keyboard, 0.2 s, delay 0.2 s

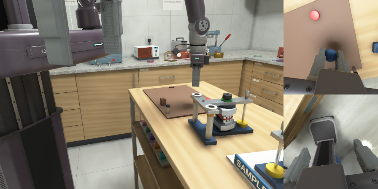R -69 22 256, 0 100 0, -44 0 -90, 94. L 219 216 757, 1 100 1, -26 1 -96, 24. Base. Camera 1187, -1 33 95, 100 3 0

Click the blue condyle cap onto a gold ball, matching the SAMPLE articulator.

L> a11 r13 s42 x24
